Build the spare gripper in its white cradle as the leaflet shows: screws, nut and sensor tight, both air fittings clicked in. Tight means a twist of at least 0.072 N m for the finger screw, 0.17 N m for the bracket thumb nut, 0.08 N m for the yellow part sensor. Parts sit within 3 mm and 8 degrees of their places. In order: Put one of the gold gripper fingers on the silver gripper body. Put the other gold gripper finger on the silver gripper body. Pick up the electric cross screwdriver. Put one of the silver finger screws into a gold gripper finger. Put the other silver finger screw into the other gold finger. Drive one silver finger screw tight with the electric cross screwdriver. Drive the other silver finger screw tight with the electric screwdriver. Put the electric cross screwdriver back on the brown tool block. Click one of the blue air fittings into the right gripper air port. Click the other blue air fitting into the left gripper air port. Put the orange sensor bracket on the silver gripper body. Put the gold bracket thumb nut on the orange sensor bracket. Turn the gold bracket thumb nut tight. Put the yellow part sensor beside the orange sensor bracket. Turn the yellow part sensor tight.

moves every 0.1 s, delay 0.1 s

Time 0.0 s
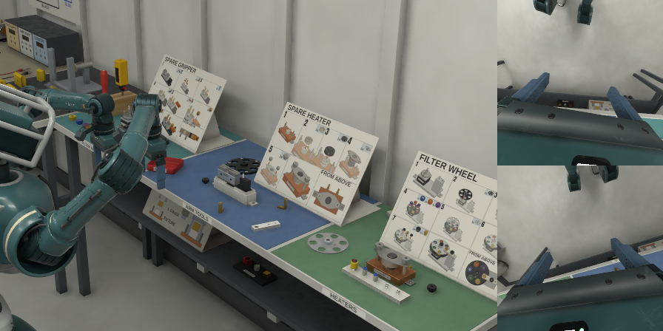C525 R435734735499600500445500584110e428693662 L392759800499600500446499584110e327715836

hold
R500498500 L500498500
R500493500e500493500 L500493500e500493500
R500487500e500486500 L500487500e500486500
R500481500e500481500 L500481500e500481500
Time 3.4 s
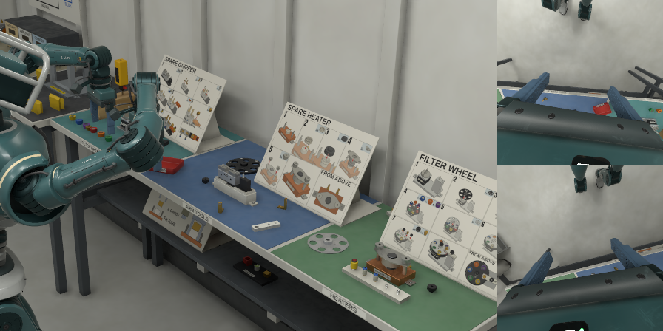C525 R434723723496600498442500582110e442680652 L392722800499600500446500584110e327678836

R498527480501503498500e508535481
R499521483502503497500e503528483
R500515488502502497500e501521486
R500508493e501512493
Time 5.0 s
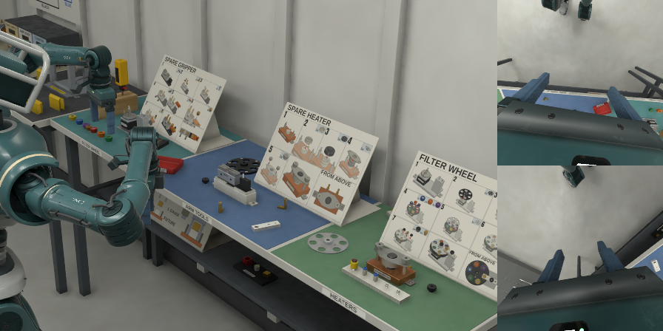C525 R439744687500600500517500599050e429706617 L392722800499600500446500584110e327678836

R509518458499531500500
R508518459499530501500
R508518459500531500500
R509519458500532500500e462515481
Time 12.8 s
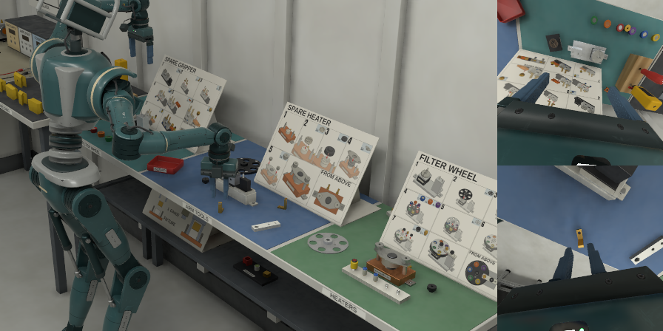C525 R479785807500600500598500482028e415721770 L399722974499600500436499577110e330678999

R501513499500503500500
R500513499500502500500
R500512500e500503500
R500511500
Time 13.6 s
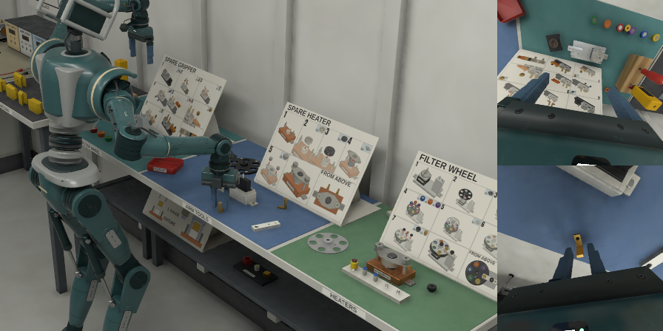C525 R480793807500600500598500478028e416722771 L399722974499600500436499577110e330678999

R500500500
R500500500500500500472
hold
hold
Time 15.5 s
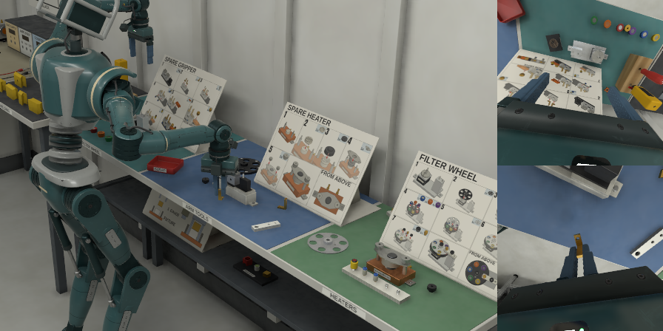C525 R480780808500600500595500469011e415721770 L399722974499600500436499577110e330678999

R504488514500523500500e511501503
R504489516500527500500e512499503
R504490516500529500500e514497504
R505490517500530500500e514499504
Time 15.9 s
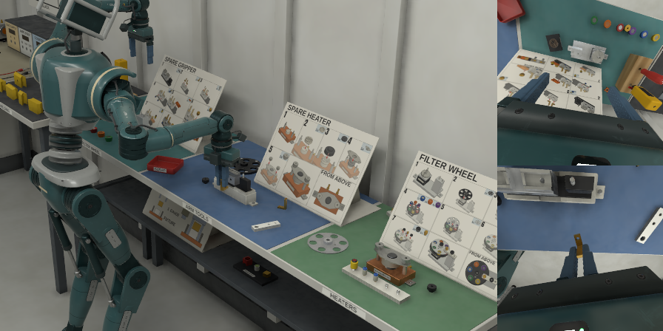C525 R482775815501600500576499435011e420721772 L399722974499600500436499577110e330678999

R505490517501530500500e513499504
R504491517501530500500e514498505
R504491517500530500500e514499505
R505490517500529500500
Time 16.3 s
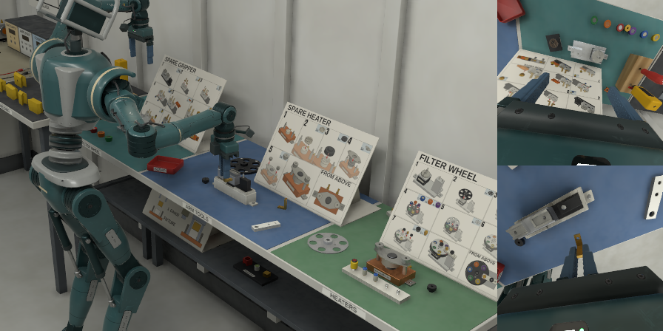C525 R484771823500600500540500408011e427721774 L399722974499600500436499577110e330678999

R505490517500530500500
R504491516500530500500
R505490516500530500500
R505490517501530500500
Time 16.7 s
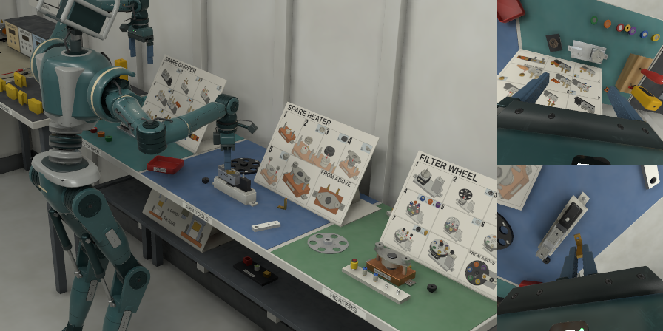C525 R486766831500600499489499401011e433718777 L399722974499600500436499577110e330678999

R504490517501530500500
R504490517500530500500
R505490517500530500500
R505491516500529500500
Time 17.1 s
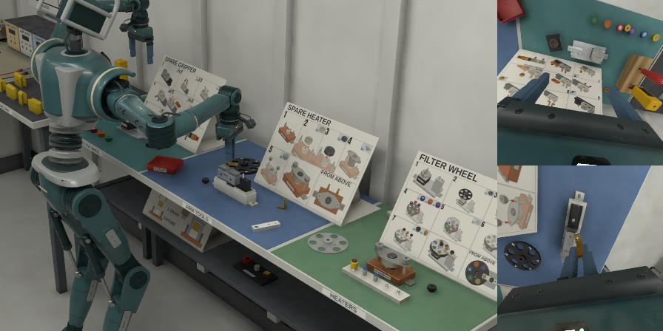C525 R488761839500600499446500416011e440715781 L399722974499600500436499577110e330678999

R504495514501526500500
R503500512501521500500
R502507508500515500500
R501513505500509500500
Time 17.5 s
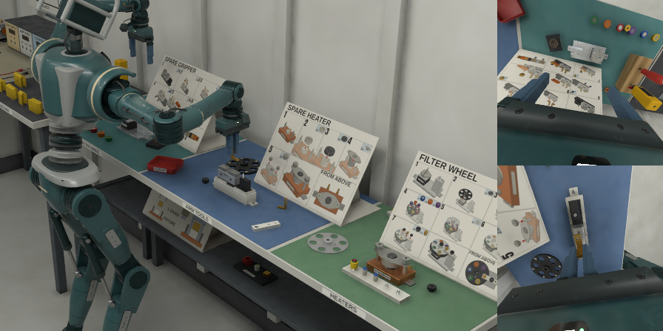C525 R489762843500600500426500433011e444714783 L399722974499600500436499577110e330678999

R501514502
R500511501
R500506500500500500500
hold
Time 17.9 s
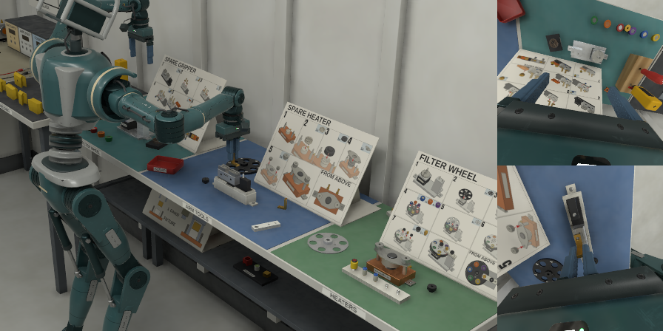C525 R489767843500600500424500435011e444714784 L399722974499600500436499577110e330678999

hold
hold
R500502500
R500504499
R499508499
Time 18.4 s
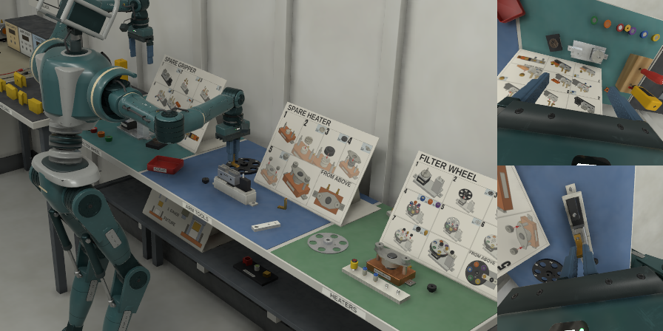C525 R489768843500600500424500435011e444714784 L399722974499600500436499577110e330678999

R499510499
R500508499e499503500
R500506499e499503500
Re501502501
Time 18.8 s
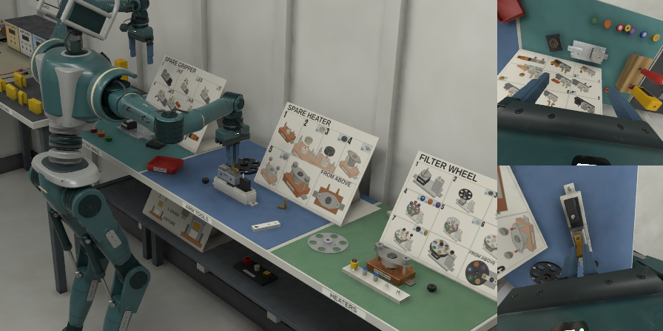C525 R489772843500600500424500435011e444715783 L399722974499600500436499577110e330678999

hold
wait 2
R500501500
R500503500499499500500
R499504500
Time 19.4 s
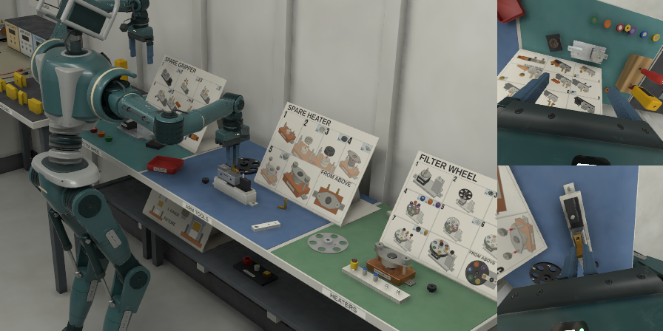C525 R489772843500600500424500435011e444715783 L399722974499600500436499577110e330678999

R500504501
R500505500
R500505500
hold
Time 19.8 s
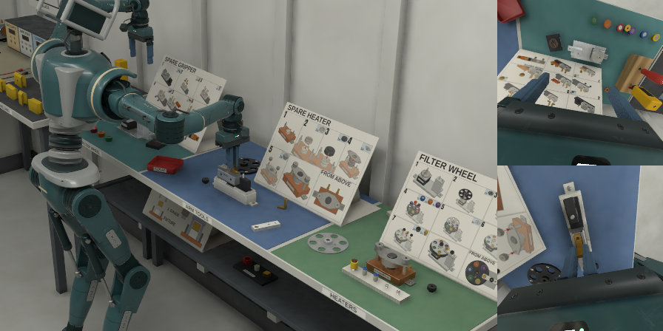C525 R489773843500600499424499435011e444714784 L399722974499600500436499577110e330678999

R500505500
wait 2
R500504500
hold
R500503500
R500501500
R499501501
hold
R498501501
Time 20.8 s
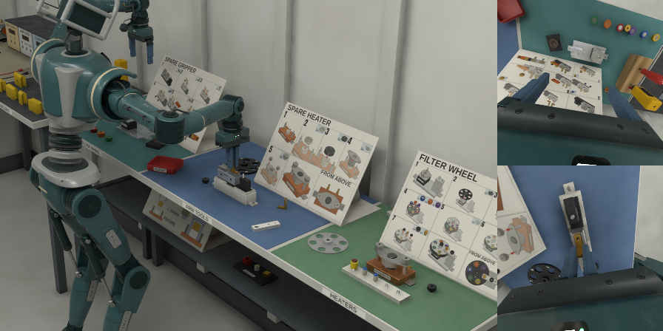C525 R489773843500600499424499435011e444714784 L399722974499600500436499577110e330678999

R498501501500500501513
R499501501
hold
hold
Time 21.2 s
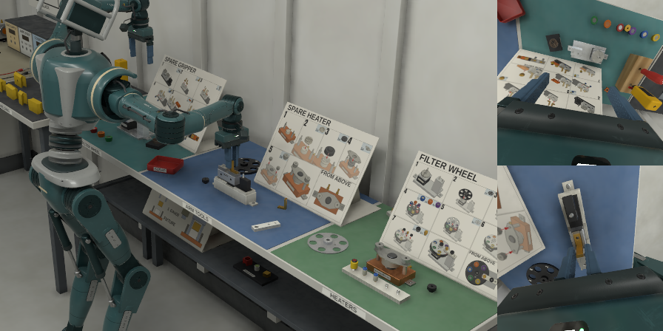C525 R488774844499600499424499435024e444714784 L399722974499600500436499577110e330678999

hold
R500498500
R500495500
R500491500
